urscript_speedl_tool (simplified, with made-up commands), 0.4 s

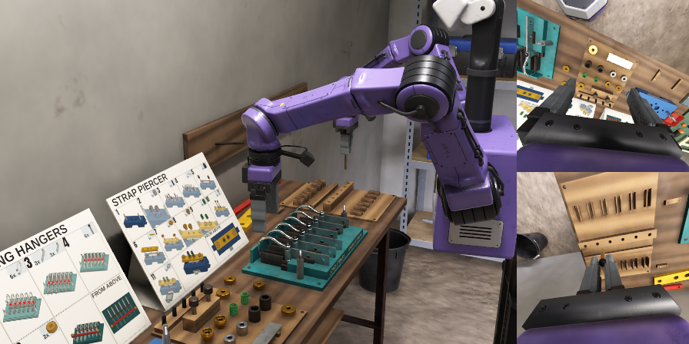R 291 589 1952, 0 100 1, -46 1 -89, 13. L 7 498 1166, 0 100 0, -26 0 -96, 94. Base. Camera 759, -1 32 95, 100 2 0

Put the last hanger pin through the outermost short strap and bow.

right: speedl(in_tool([0.029, 0.236, -0.003, 0.00, 0.00, 0.00]), a=5)
right: rq_move(231)
left: speedl(in_tool([0.000, 0.000, 0.000, 0.00, 0.00, 0.00]), a=5)
left: rq_move(0)
set_base([0.000, 0.000, 0.000])
